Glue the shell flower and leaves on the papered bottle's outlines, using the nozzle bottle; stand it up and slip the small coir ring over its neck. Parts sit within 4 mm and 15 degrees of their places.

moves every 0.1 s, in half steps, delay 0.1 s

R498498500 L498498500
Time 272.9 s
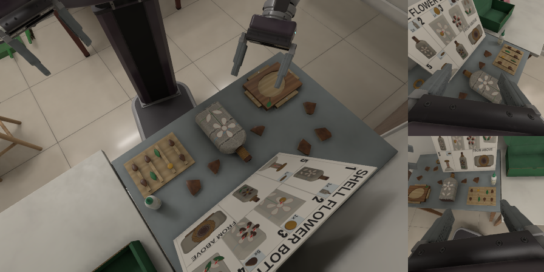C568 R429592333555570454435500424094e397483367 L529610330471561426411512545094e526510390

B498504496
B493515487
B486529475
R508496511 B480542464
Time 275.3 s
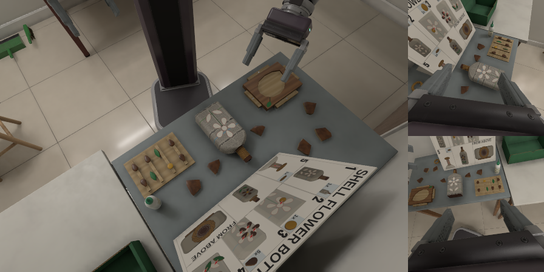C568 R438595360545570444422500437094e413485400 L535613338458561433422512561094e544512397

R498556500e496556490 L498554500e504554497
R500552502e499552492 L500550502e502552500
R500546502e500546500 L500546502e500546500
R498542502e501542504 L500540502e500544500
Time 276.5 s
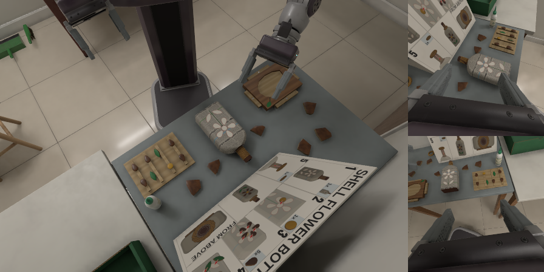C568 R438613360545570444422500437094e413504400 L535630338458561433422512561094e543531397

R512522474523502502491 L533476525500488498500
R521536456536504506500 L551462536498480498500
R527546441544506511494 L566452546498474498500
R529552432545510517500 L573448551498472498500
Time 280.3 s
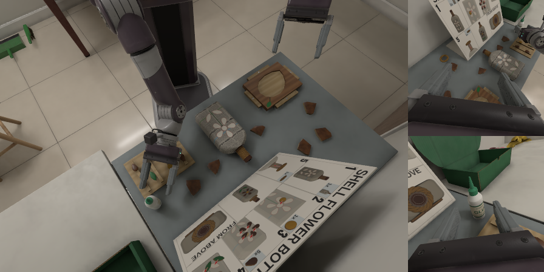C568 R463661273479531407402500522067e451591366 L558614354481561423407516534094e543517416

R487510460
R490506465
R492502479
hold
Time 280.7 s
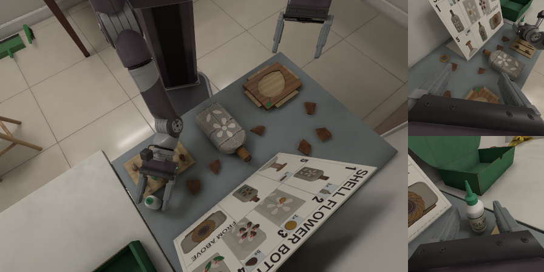C568 R461663264479531407402500522067e449598362 L558614354481561423407516534094e543517416

hold
hold
hold
R498500502500500500460
hold
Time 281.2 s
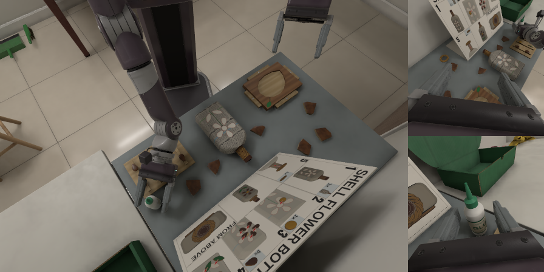C568 R461663263479531407402500522067e449598361 L558614354481561423407516534094e543517416

hold
R498496500e508488487 Le502500500
R498494500e508484487
R499476504
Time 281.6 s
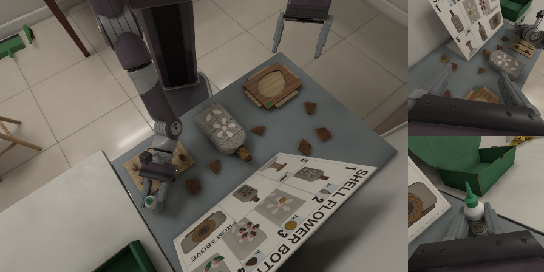C568 R461664263479531407402500522034e449597361 L558614354481561423407516534094e543517416

R501454508500500502500
R507430515501496508490
R512418522503492516500
R521428531508484533500
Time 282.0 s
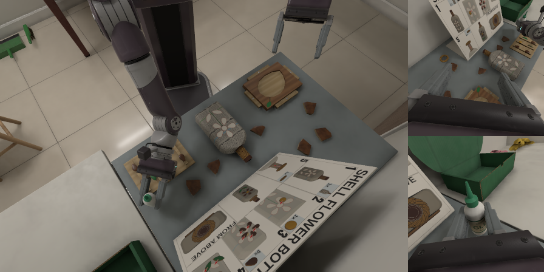C568 R461655265480531407402498520034e450587360 L558614354481561423407516535094e543517416

R531450537512476549500
R535474541514470557500 L498498502
R538490542514468560500
R538496542512466561500
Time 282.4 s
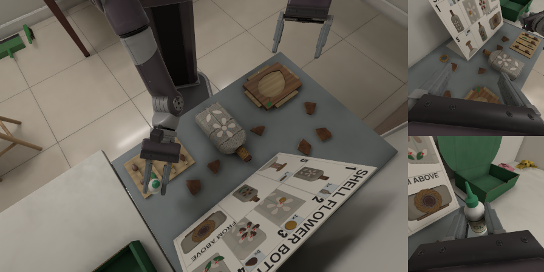C568 R467645272486533407406467503034e453572364 L558614354481561423407516535094e543517416

R540496542512466561500
R537496540510466561500
R537498540510466561500
R538498542508464560500
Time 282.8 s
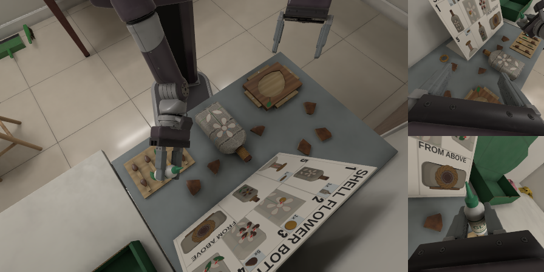C568 R475644281493536407432430478034e456566367 L558614354481561423407516534094e543517416

R538496542508464560500
R538496542506464560500
R537498540504462558500
R537498540504462558500
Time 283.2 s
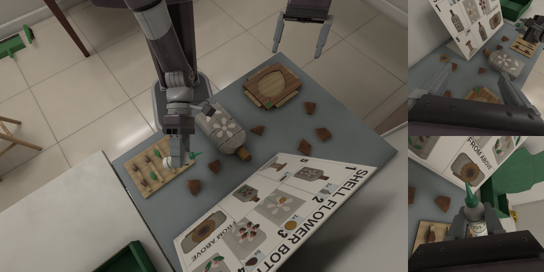C568 R484644290500540408476411461034e460561370 L558614354481561423407516534094e543517416

R538498542504462558500
R536496543502462559500
R536496543499462557500
R536498543497462557500
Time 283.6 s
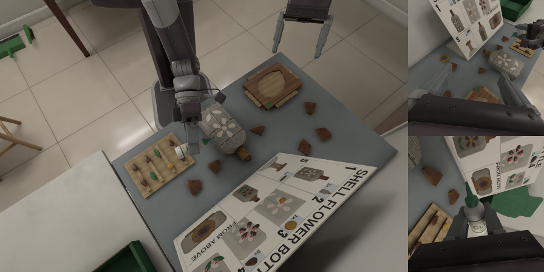C568 R492644298508544410527412460034e464557373 L558614354481561423407516534094e543517416

R537498540497460557500
R535498541497460557500
R535496541497460555500
R536496543495460556500
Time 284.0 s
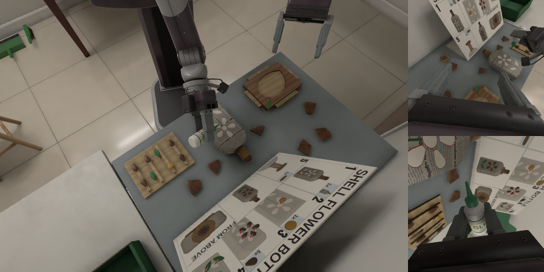C568 R500644307515547413570433475034e468554377 L558614354481561423407516534094e543517416

R536496543493458556500
R536498543493458554500
R535498541493458552500
R533504539492460550500
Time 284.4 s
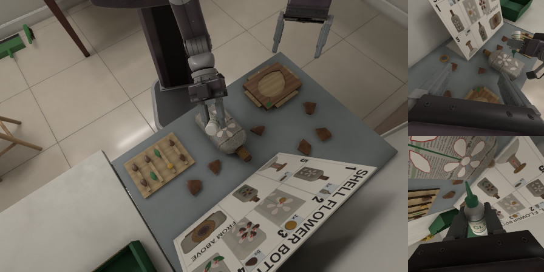C568 R508643316521551416594467503034e473551381 L558614354481561423407516534094e543517416

R528512536493464546500
R518524523495476531500
R508532513498488514500
R501524504
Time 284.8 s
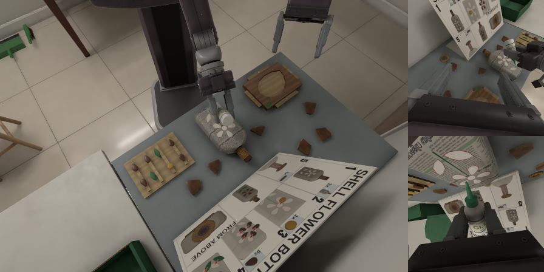C568 R514646323524554419596499528034e476551383 L558614354481561423407516534094e543517416

R498508502
hold
hold
hold
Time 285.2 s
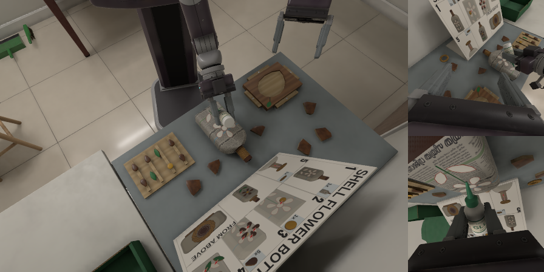C568 R514650323525555420595500530034e477554383 L558614354481561423407516534094e543517416

hold
R496508499
R495516497
R495518497
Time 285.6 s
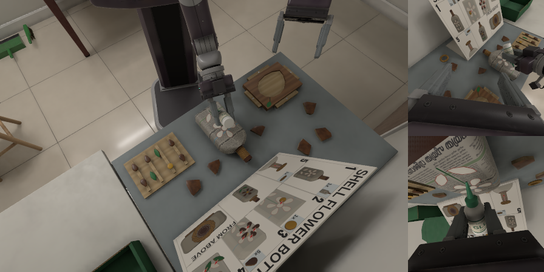C568 R514651323525555420595500530034e477555383 L558614354481561423407516534094e543517416

R496514499
R496508503
R496502501
R489494496
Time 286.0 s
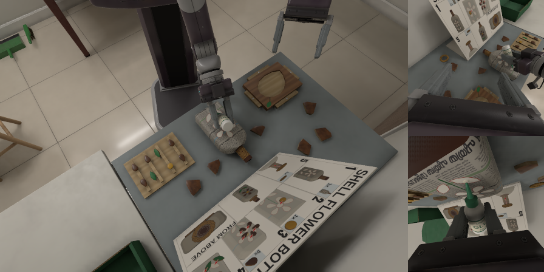C568 R514654322525555420595500530034e477558382 L558614354481561423407516534094e543517416

R482488489
R473488482
R470494481
R473502482
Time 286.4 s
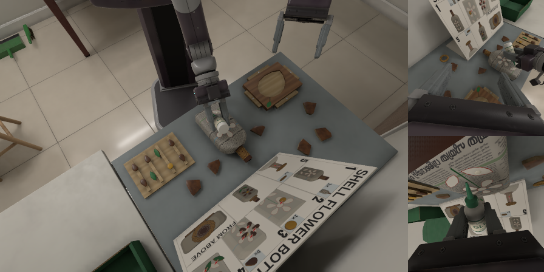C568 R510652319525555420595500530034e475556380 L558614354481561423407516535094e543517416

R480510487
R489508494
R496500499
R505490493
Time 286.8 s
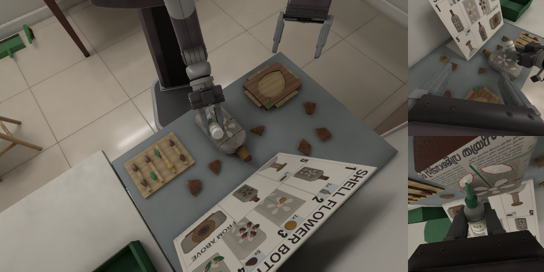C568 R507654317525555420595500530034e473557377 L558614354481561423407516534094e543517416

R513484484498500500500
R518488477
R520496472
R518504477
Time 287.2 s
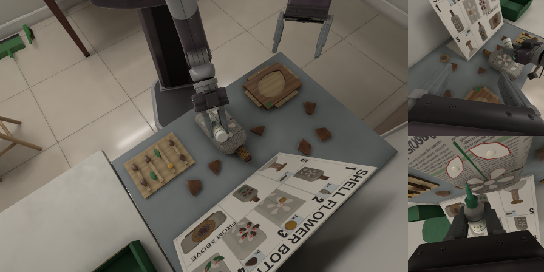C568 R510652313525554420596501530034e474557377 L558614354481561423407516534094e543517416

R515508483
R507506493
R501498496
R504490487
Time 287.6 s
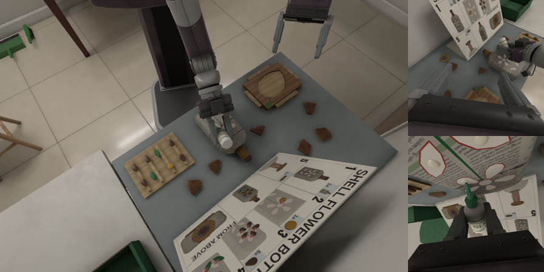C568 R513654309525554420595500530034e474560375 L558614354481561423407516534094e543517416

R508486472
R509496466
R507506470
R505504483
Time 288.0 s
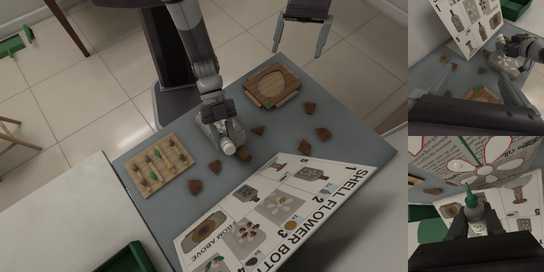C568 R515653304525554420596501530034e474561373 L558614354481561423407516534094e543517416

R504500497
R514490502
R527486504
R535494502
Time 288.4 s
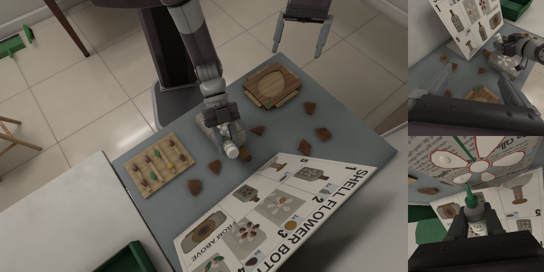C568 R518653302525554420595500530034e474563372 L558614354481561423407516534094e543517416

R533506503
R517508503
R505500505
R503490518
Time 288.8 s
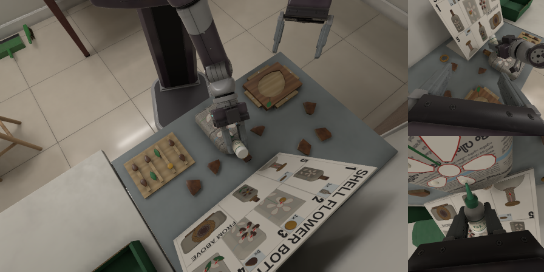C568 R523654302525554420596501530034e477565373 L558614354481561423407516534094e543517416

R507486531
R508494535
R508508533
R503508520
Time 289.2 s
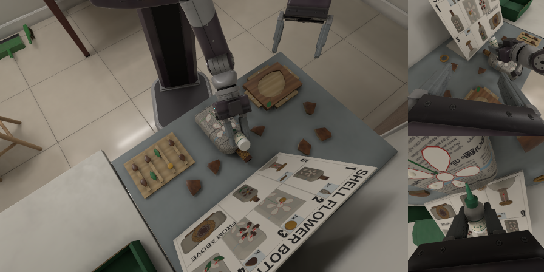C568 R525653308525554420595500530034e479563376 L558614354481561423407516534094e543517416

R497502509
R486492511
R473486519
R469492523
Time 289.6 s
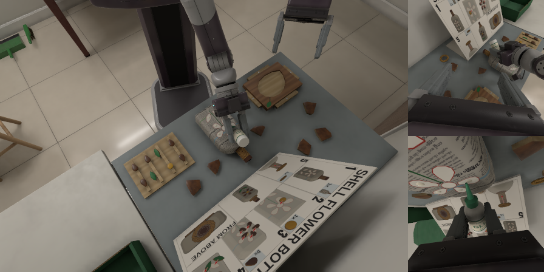C568 R524653311525554420595500530034e480563377 L558614354481561423407516535094e543517416

R471506521
R482508511
R492502501
R498492486
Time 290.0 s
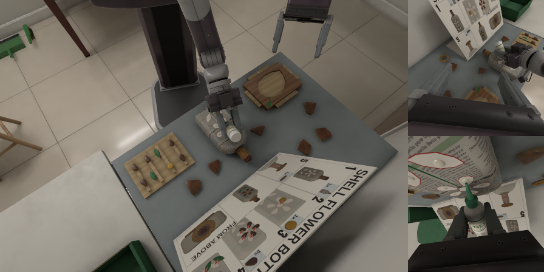C568 R519654314525554420595500530034e478561378 L558614354481561423407516534094e543517416

R498486476
R497494470
R497506472
hold
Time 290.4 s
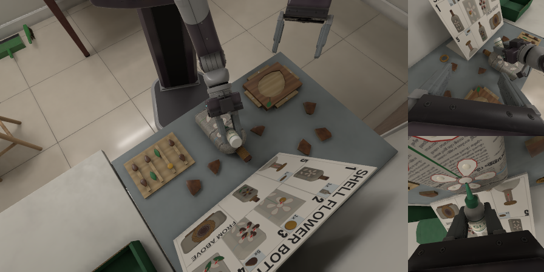C568 R519653309525554420595501530034e477561376 L558614354481561423407516534094e543517416

R499498496
hold
hold
hold
hold
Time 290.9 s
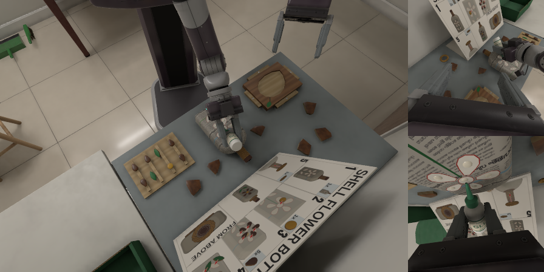C568 R519654308525554420595500530034e477562375 L558614354481561423407516534094e543517416

R496478501500500498500
R494458499501504494500
R482450491505518479500
R470456481506530464500
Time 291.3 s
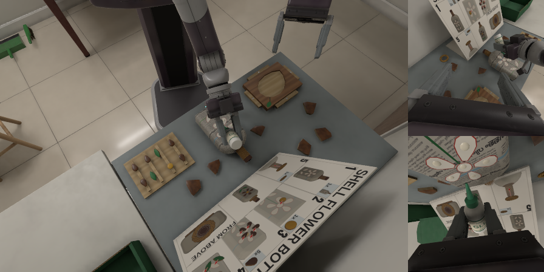C568 R518649307525554420596497527034e476559375 L558614354481561423407516535094e543517416

R463474472508538454500
R461490470509542448500
R457498471507542446500
R457498471505542446500
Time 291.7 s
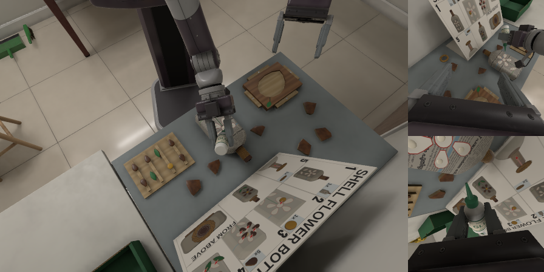C568 R511644301520552417593462499034e472555373 L558614354481561423407516535094e543517416

R457500471507542446500
R457502473507542446500
R457500473505540444500
R459500472503540445500
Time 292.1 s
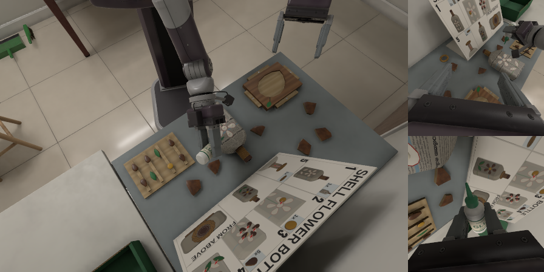C568 R502645295513549414566431471034e468558371 L558614354481561423407516534094e543517416

R459500470501540445500
R457500471501540445500
R457500473501540445500
R457500473499540443500
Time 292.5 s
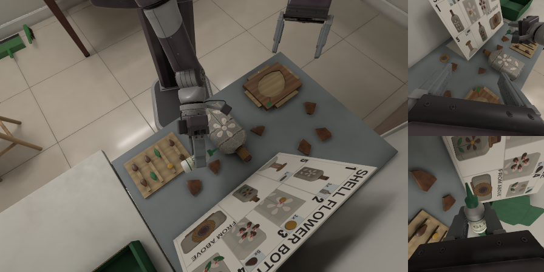C568 R494645288507546412522413456034e464561368 L558614354481561423407516534094e543517416

R457502473499538443500
R457500473497538444500
R457498473497538444500
R457498473495538444500
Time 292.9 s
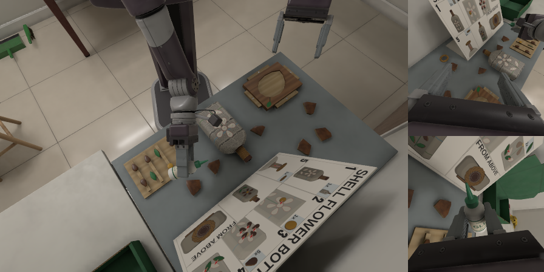C568 R485646282500544410473413458034e461564366 L558614354481561423407516534094e543517416

R457500473494538442500
R457500473492538442500
R457500473490536443500
R455502473490536443500
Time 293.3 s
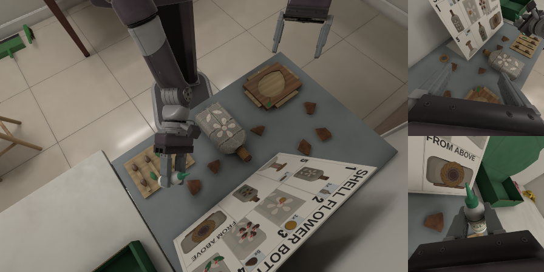C568 R477646276493541409430433475034e457568364 L558614354481561423407516534094e543517416

R457500473490536443500
R457498473488536443500
R457504473486536443500
R459512472487534445500
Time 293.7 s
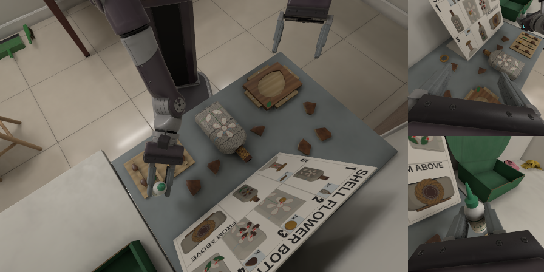C568 R468647270485539409405468502034e453573362 L558614354481561423407516534094e543517416

R464534478490528453500
R472552480492520465500
R484556489495510483500
R493544495497504494500
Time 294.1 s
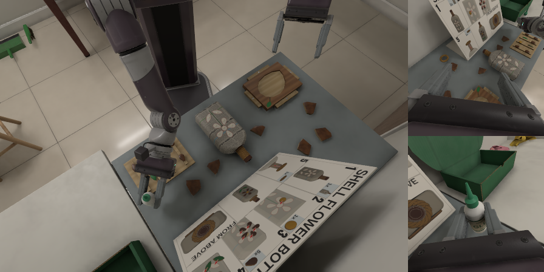C568 R461656264479538410402498521034e450583360 L558614354481561423407516534094e543517416

R498524500
hold
R500498502500498500500
R498498502
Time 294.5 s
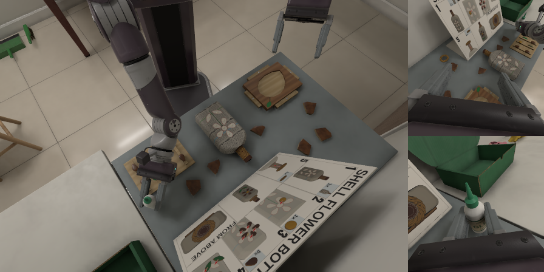C568 R461660264479538410403499522034e450590360 L558614354481561423407516534094e543517416

hold
hold
R500504500
R500512502
R498516502
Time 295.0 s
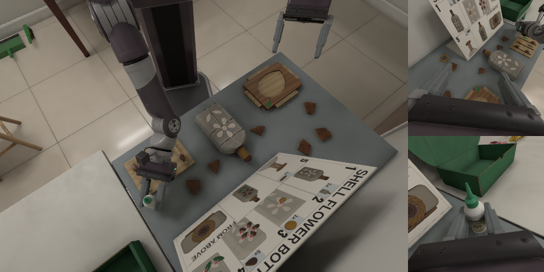C568 R461661264479538410402499522034e450590360 L558614354481561423407516534094e543517416

R498514502
R498510502
Re501502496
hold
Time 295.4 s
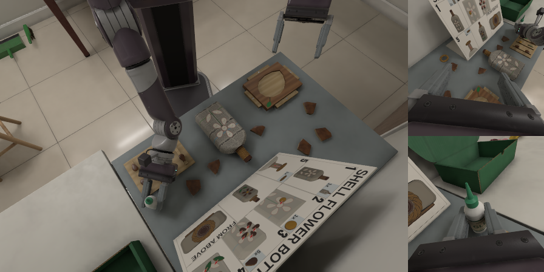C568 R461664264479537410402499522034e450594360 L558614354481561423407516534094e543517416

hold
R498500500500500500522
hold
hold
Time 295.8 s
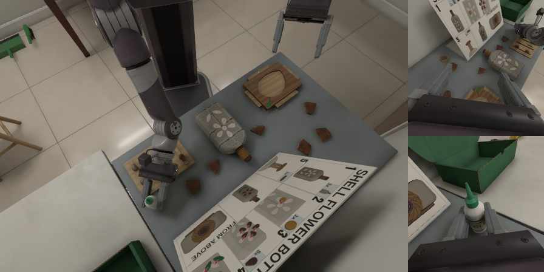C568 R461664264479537410402499522035e450593359 L558614354481561423407516534094e543517416

hold
R499496504
R502492522
R507486541
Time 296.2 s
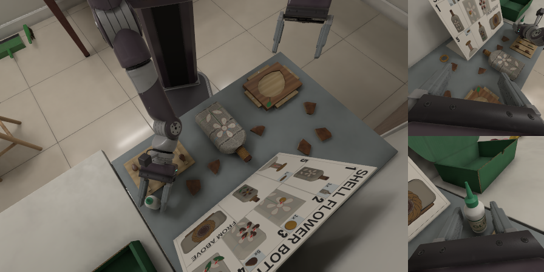C568 R461664264479537410402499522056e450594359 L558614354481561423407516534094e543517416

R512482561504498499497
R518480572508496499487
R517482566518490499500
R517488554528484499492
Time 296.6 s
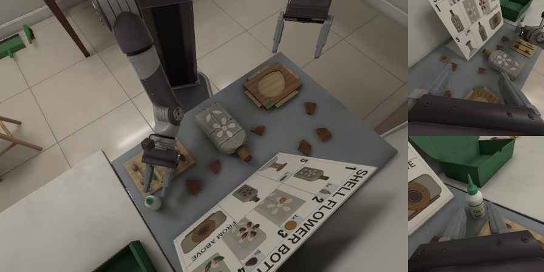C568 R464661275482540410402499520043e452584364 L558614354481561423407516535094e543517416

R514492544532482499500
R513492540534482498497
R513492540534482498500
R513490540534482498500
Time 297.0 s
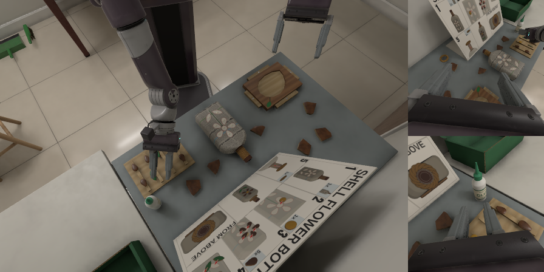C568 R467659286493558419400497507032e450569367 L558614354481561423407516535094e543517416

R511490543534482498500
R511490541534482498500
R510492537530484497500
R507492529524486498500
